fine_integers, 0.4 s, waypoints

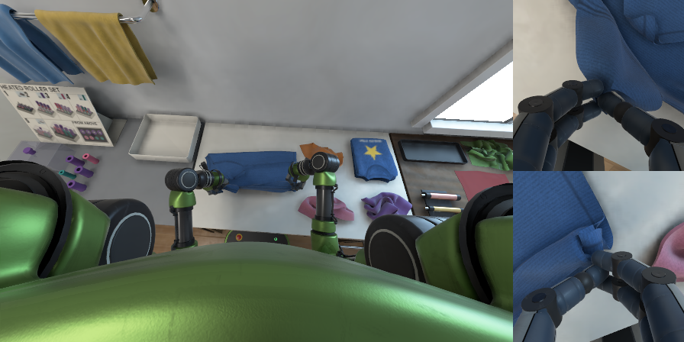R 362 -159 840, -17 0 -99, -44 -90 8, 0, tips 0 1 143, 12 2 146, -12 1 146. L 314 177 893, 6 0 -100, 48 -88 3, 0, tips 0 8 144, 12 -4 146, -12 -3 147. Base. Head 3 66. Camera 90 3 1600, 41 2 -91, 5 -100 0
36236,-15884,83968,30094,-7017,-2611,0,0,91,14315,1151,236,14572,-1151,142,14554,31404,17670,89303,30283,7742,953,0,0,807,14430,1151,-433,14596,-1152,-334,14673,0,0,0,489,11506

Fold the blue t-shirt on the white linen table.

36451,-15869,84057,30149,-6917,-2470,0,0,2136,12968,1151,-1543,13621,-1152,-1579,13577,31709,17654,88915,30289,7637,1155,43,0,-1572,13051,1151,1398,13603,-1152,1673,13548,-52,2,0,489,11506
